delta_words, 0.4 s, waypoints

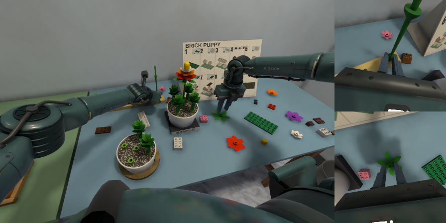R 257 450 471, 0 100 0, 98 0 17, 24. L -54 450 565, 30 61 73, 93 -1 -38, 12. Base. Head -19 45. Camera 497, 0 71 71, 100 0 0

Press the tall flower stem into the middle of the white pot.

R right 0 L left 64 up 58 near 128 cw 9 close 11 B500500500
